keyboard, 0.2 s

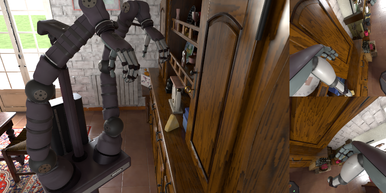R -82 227 622, -4 100 -9, 85 -1 -53, 68, tips 15 2 140, 21 85 141, 4 85 141, -12 85 136, -27 85 121. L 39 244 937, 0 100 0, -68 0 73, 114, tips 15 24 137, 21 -109 141, 4 -109 141, -13 -110 136, -28 -111 118. Camera 1807, 0 44 90, 100 0 0

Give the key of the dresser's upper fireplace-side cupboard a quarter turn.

R> d11 f9 w13 k3 q8 j1 x20 thumb 0 5 0 index 0 -8 0 middle 0 -8 0 ring 0 -8 0 little 0 -8 0 L> a2 f18 w29
